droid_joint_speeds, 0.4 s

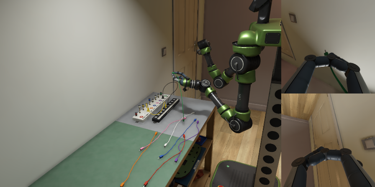R joints 15 29 125 -68 -111 -81, 539 -507 1142, 57 -63 -53, 78 62 9, 0, tips 0 -17 145, 12 -21 97, -12 20 147. L joints -30 -9 131 -77 -53 -19, 559 70 1114, 91 -31 27, 35 94 -8, 0, tips 0 9 146, 12 21 98, -12 -11 144. Torso joints 544. Base. Camera -52 1500 1624, 50 -78 -39, -85 -52 -7

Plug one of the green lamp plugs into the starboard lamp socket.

[0.00, 0.00, 0.01, 0.00, 0.00, 0.00, 1.00, 0.000, 0.000, 0.000, 0.000, 0.000, 0.000, 0.000, 0.000, 0.000, -0.05, 0.12, -0.11, 0.04, -0.07, -0.21, 1.00, 0.000, 0.000, 0.000, 0.000, 0.000, 0.000, 0.000, 0.000, 0.000, 0.000, 0.000, 0.000, 0.000]
